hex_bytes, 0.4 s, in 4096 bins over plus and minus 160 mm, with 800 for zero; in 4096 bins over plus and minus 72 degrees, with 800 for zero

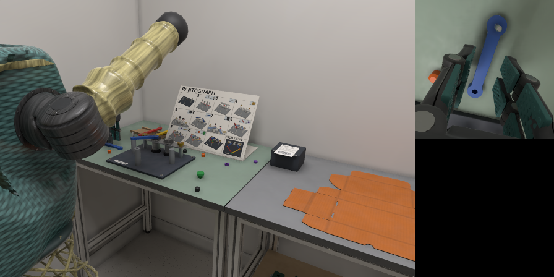R -437 516 1397, 1 100 0, 49 0 87, 34. Base. Camera 563, 1 34 94, 100 -3 0

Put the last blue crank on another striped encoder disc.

80A7F58C9800800806B19800800800
